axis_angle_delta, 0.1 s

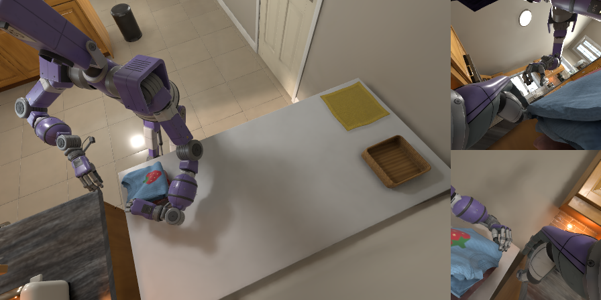R 404 26 965, 34 48 -81, 47 66 59, 34, tips 14 22 124, 21 71 125, 4 72 125, -12 72 121. L 434 174 897, 12 -81 -58, -8 57 -82, 0, tips 14 -41 124, 21 -55 126, 4 -46 124, -13 -48 122. Base. Camera 487 727 1833, -41 -24 -88, -35 93 -9

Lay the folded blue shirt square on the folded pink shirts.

right position: 0.0 0.0 0.0; gripper: 3.5; thumb: 0.0 0.0 0.0; index: 0.0 0.0 0.0; middle: 0.0 0.0 0.0; ring: 0.0 -0.1 0.0
left position: 0.0 -0.2 0.3; thumb: 0.1 0.1 0.0; index: 0.0 0.1 -0.1; middle: 0.0 -0.7 0.1; ring: 0.0 -0.5 0.0
base: 0.0 0.0 0.0
